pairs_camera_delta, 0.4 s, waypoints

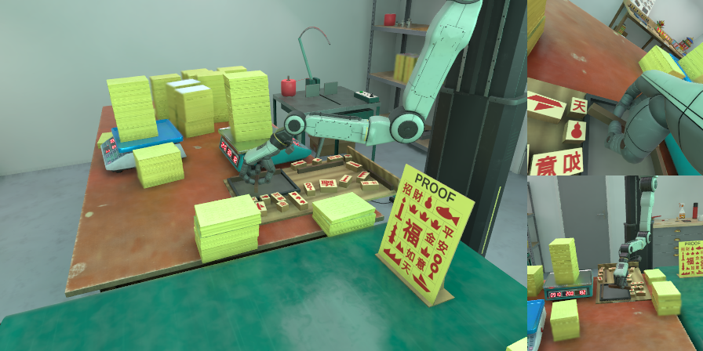R -26 31 1307, -3 89 45, -99 -7 8, 0, tips 22 43 128, 24 68 131, 8 54 76, -13 52 67. Base. Camera 1439, -4 -90 -44

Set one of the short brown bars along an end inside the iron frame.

position x=-55 y=-1 z=+10 rotation rx=-1.2 ry=-15.5 rz=-5.7 thumb thumb_x=+1 thumb_y=+8 thumb_z=-3 index index_x=+2 index_y=-8 index_z=-4 middle middle_x=+0 middle_y=+0 middle_z=+0 ring ring_x=+0 ring_y=-1 ring_z=+0 | base forward=+0 left=+0 turn_left=+0.0
